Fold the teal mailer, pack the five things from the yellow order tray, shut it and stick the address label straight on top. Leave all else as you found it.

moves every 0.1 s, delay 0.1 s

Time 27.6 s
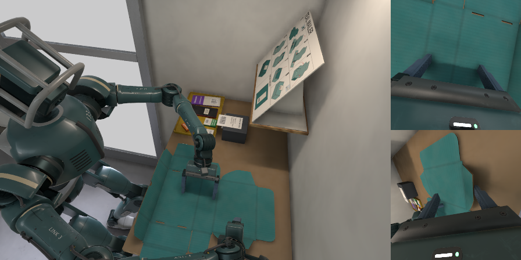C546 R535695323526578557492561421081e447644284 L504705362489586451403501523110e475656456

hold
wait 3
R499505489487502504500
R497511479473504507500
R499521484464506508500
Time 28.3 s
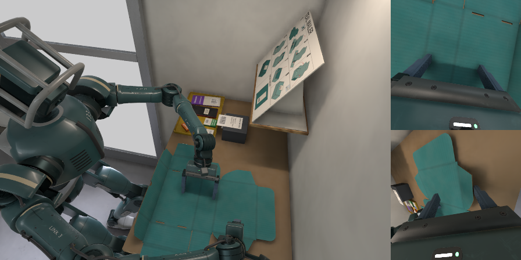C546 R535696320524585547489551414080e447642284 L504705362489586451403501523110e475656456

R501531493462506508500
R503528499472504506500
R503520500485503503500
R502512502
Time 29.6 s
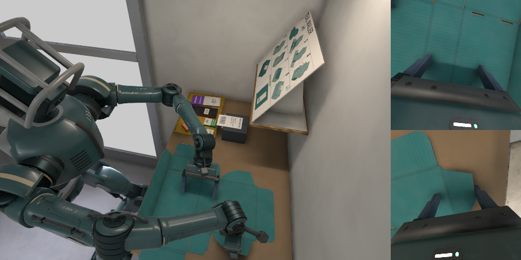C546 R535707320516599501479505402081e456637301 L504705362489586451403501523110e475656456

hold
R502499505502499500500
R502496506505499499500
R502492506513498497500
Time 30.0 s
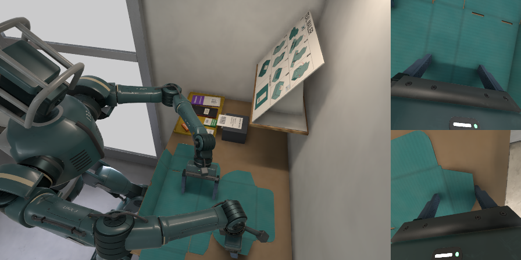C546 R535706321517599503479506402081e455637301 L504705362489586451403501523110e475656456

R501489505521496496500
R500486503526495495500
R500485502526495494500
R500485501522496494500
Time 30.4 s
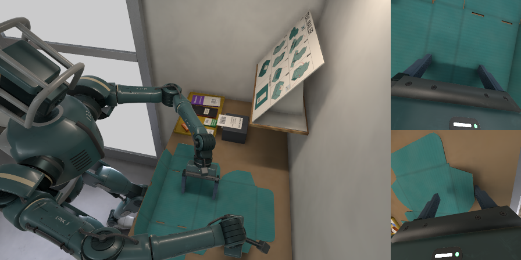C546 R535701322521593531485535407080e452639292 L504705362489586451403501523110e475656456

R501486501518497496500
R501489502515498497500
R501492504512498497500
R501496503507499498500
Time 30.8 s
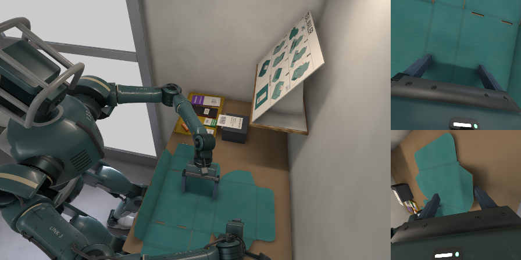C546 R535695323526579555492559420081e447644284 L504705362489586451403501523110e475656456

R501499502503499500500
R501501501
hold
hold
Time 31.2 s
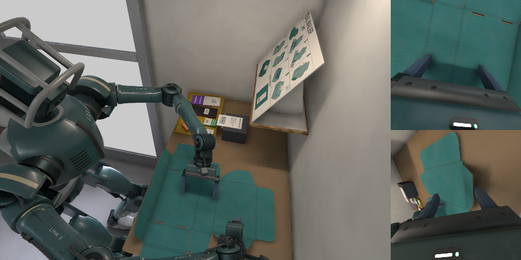C546 R535695323525578558492561421080e447645284 L504705362489586451403501523110e475656456

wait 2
R505504507501509496500e492496488
R508506512503518492487e486495479
R505506509503515493500
R502506502502506497477
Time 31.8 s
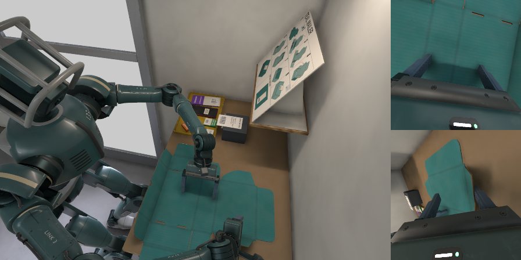C546 R537696326541574554484564424068e443643278 L504705362489586451403501523110e475655456

R500506497
R500507496501500500481
R500507495
R500507495501500500481
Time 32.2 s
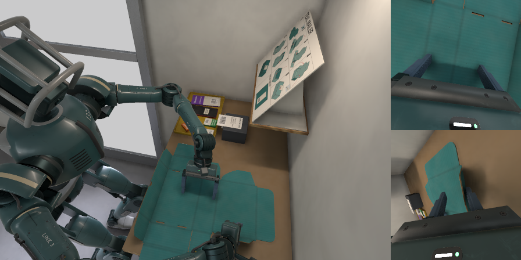C546 R537698324542573553483564425041e442644277 L504705362489586451403501523110e475655456

R500507495
R500506495500500500468
R500506496
R500505496
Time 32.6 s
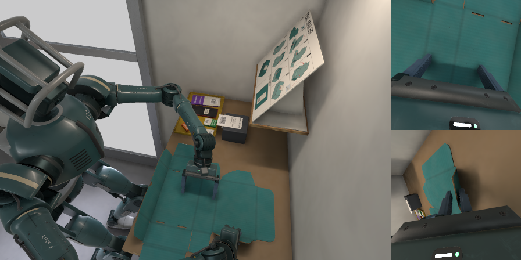C546 R536700321542573553483564425009e441646276 L504705362489586451403501523110e475655456

R500504497
R500503501
R500503500501500501500
R500503500
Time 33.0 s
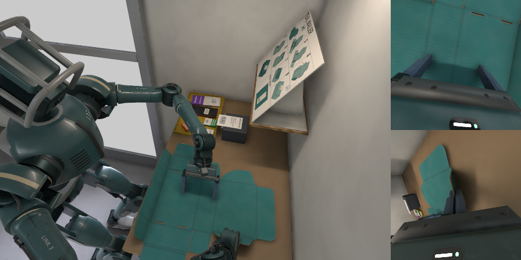C546 R536701320542573553484564425002e441646276 L504705362489586451403501523110e475655456

R500503500
hold
hold
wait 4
L499500498501500501500
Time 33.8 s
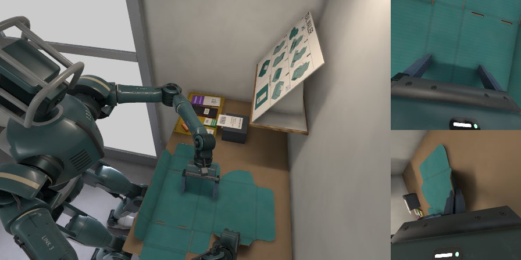C546 R536702320542573554484564425002e441647276 L504705362489586451403501523110e475655456

L500489501501498501500
L498486519499498500500
R500501499 L494490541497499500500
L491497554497500501500
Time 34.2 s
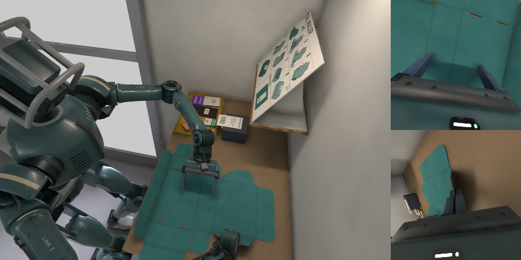C546 R536702320542573554484565426002e441647276 L504701367490586450402500520110e475654459

L490498555497500501500
L489498556498500501500
L489499556498500501500
L489499556497501501500
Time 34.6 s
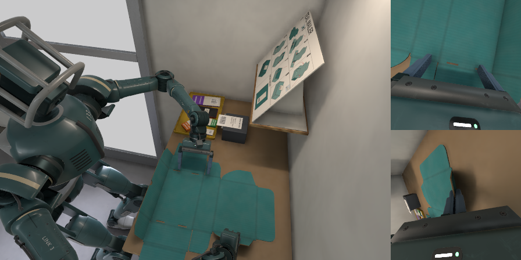C546 R536702320542573554484564425002e441647276 L499700391490584447402500520110e466654481

L490500554497501501500
L492504542
L494510527499500501500
L497516513
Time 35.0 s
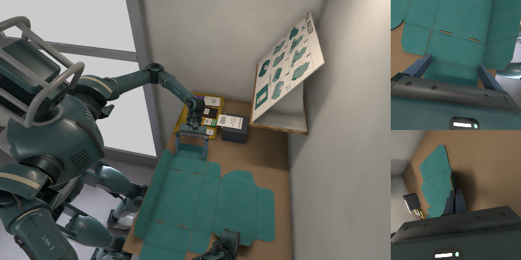C546 R536702320542573554484564425002e441647276 L496701410489582444402500520110e453654497

L499518505e498501502
L500512500e501499500
L500508500e501502499
Le501502499
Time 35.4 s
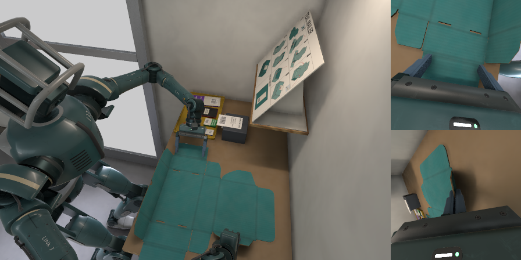C546 R536702320542573554484564425002e441647276 L495705413489581443402501521110e450655499

L500508500
hold
hold
hold
R495482501500498485506
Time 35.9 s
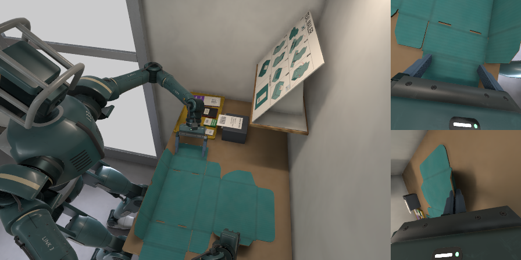C546 R536702320542573554484564425002e441647276 L495705413489581443402501521110e451654499

R488462503500495470500
R479451504502491464500
R473454506503487465500
R468462507503483466500
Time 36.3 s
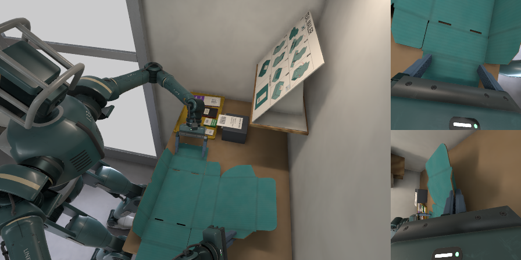C546 R530687320564551558515566426003e428647264 L495705412488581443402501522110e451654499

R464468507502480466500
R462474507501478467500
R461479507499477468500
R461484507497475469500
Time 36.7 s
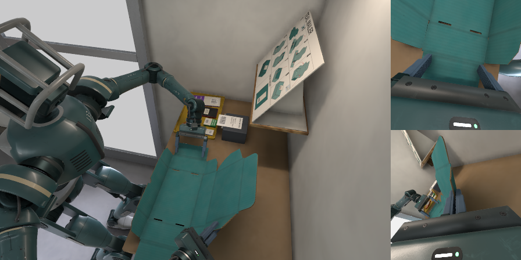C546 R516674322563518576561548438003e411661257 L495705412488581443403501522110e451654499

R461489507494475470500
R460494508491476470500e493509501
R460498509488478470500
R460503509485480470500
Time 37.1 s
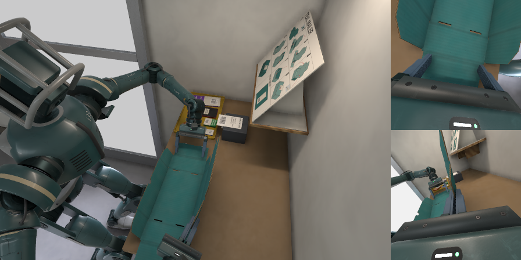C546 R500669325540503592591508460003e405670258 L495705412488581443403501522110e451654499

R461507509482482471500
R463512509480483471500
R465515509478483472500
R469518509478484473500
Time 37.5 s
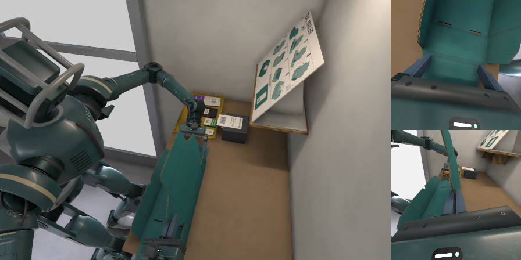C546 R483672328519514597591461488003e401669256 L495705412488581443403501522110e451654499

R472520509477484474500
R474523509476483475500
R478522508477485477500
R488515505485491485500
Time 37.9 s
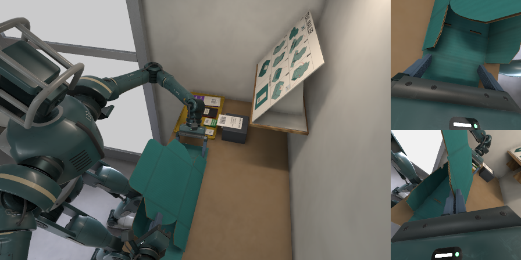C546 R470680332506543590565430530003e398665254 L495705412488581443402501522110e451654499

R498506502496498496500
R508496499510508509500
R517489496521517518500
R525484494525521523500
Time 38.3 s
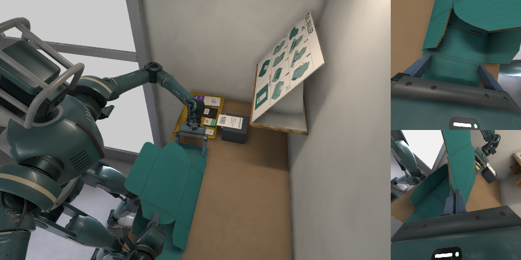C546 R471679331511534593571432517003e395666254 L495705412488581443402501522110e451654499

R527483494523520524500e497502500
R519489496515513516500
R509496499
hold
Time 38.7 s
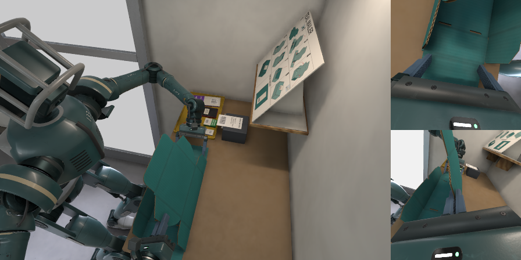C546 R478675329522518596585449489003e394666254 L495705412488581443402501522110e451654499

R502499501501500501500
hold
hold
R519492497509502514500
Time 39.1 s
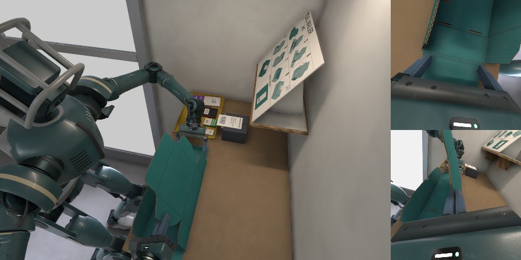C546 R478674329523518596586450489003e394666254 L495705412488581443402501522110e451654499

R538485493517504529500
R549486491520504536500
R551492491519504536514
R551500491518505535505
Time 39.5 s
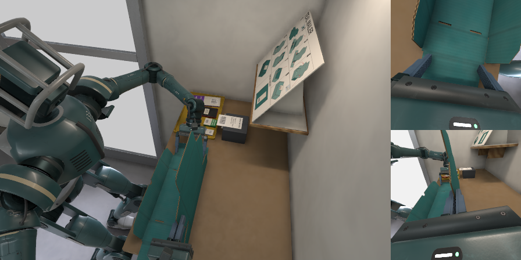C546 R493670326522506597597491478005e405670258 L495705412488581443402501521110e451654499

R548507491516506534527
R544512491514508532500
R536513490512509528500
R516512477511508516500
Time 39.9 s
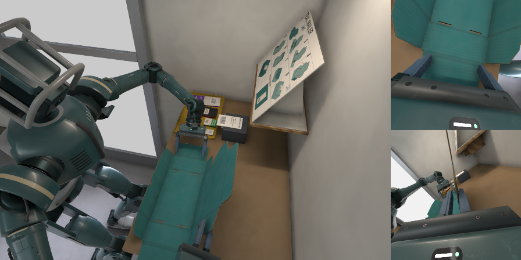C546 R512672323530497595587541474019e420673265 L495705413488581443402501521110e451654499

R496510465509507504496e483504492
R488512467498505496496
R491515480486502493500
R495517490478500492496
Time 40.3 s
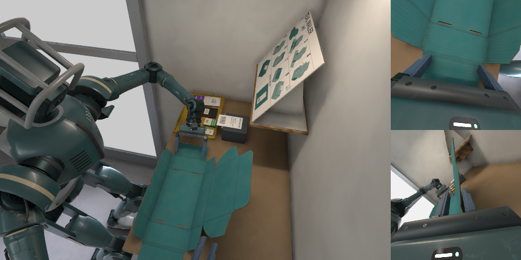C546 R511677311538495592583546468029e416674264 L495705412488581443402501521110e451654499

R497518493474500492500
R497519493472500492496
R497519492472499493496
R498519491472499493496
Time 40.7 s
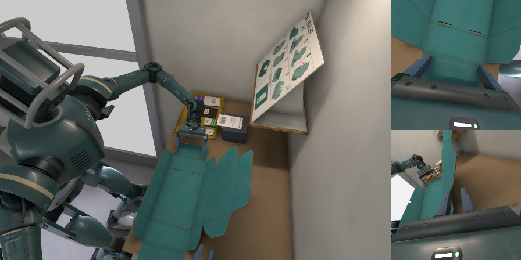C546 R509685307539525589587521456021e413668260 L495705412488581443402501521110e451654499

R498517492474500493496
R499511495483500495496
R500504498494500498496
R501502500499500500496
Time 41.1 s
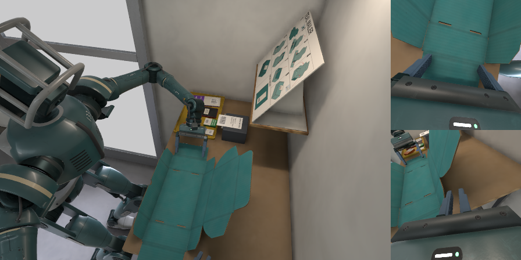C546 R508690305542547578588500453013e411663257 L495705412488581443402501521110e451654499

R500501500500500500497
R500500500500500500497
hold
R501501500500500501497
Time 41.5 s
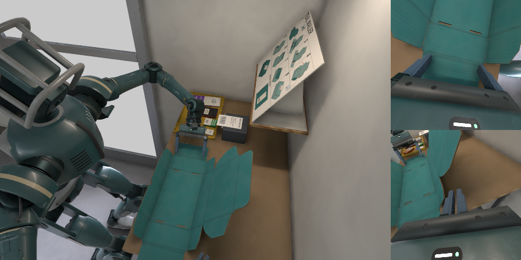C546 R508690305542547578588500453007e410663257 L495705412488581443402501521110e451654499

hold
hold
hold
R497523500494501503500
R494543503489501506500
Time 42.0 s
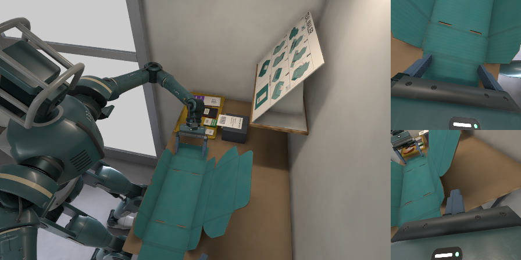C546 R508690305541547578588500453000e410663257 L495705412488581443402501521110e451654499

R499539523492498505500
R505521543497495502500
R491506539
R472497521e482492490
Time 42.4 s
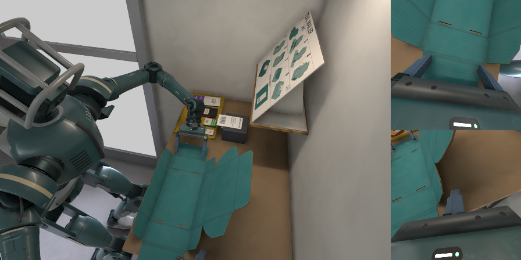C546 R507704314536557574590500456000e414666260 L495705412488581443402501521110e451654499

R464491512500500500500e472486485
R467488517
R475488526
R484491533
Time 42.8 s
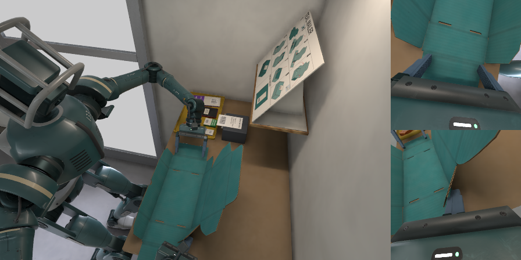C546 R494700323536557574590500456000e404661255 L495705412488581443402501521110e451654499

R497497538
R507505538
R516511533
R517512522
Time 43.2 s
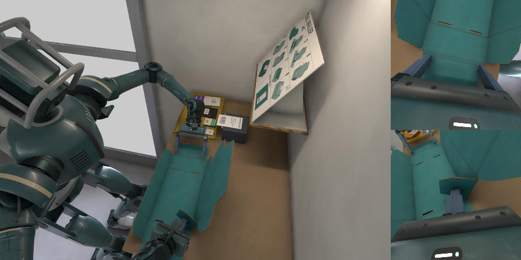C546 R492699337536557574590500456000e409662257 L495705412488581443402501521110e451654499

R502502497
R482490472
R468489458500497500500
R461495457500493500500
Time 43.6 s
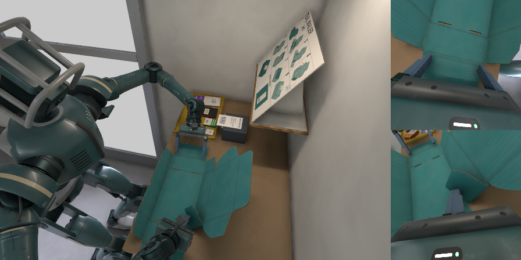C546 R491699334535557574590500457000e404661255 L495705412488581443402501521110e451654499

R454500460500489500500
R447502463500487500500
R442504472500487500500
R440506482500490500500
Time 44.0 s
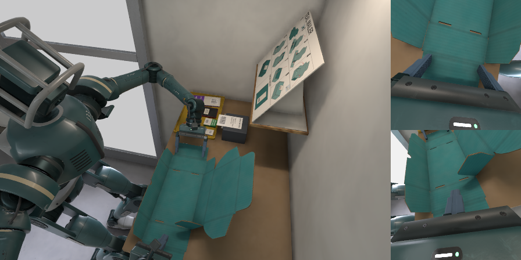C546 R473699320526557578595500469000e390656251 L495705412488581443402501521110e451654499

R438508497500494500500
R442510512
R468511534
R498510546500499501500
